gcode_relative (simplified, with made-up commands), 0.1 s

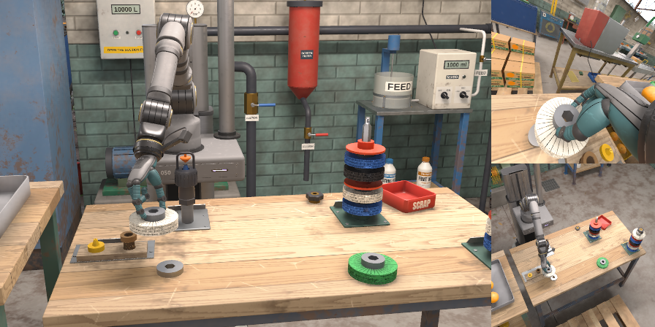R 625 -65 133, 25 27 -93, 74 -68 0, 28, tips 12 10 105, 12 65 105, 5 37 56. Base. Camera 1674 -10 559, -95 13 -30, 13 99 0

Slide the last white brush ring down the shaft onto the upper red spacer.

G91 G1 X-6.8 Y19.5 Z11.2 A-0.1 B-0.1 C1.4 S13.1
M100 (middle) 0.0 0.0 -1.5
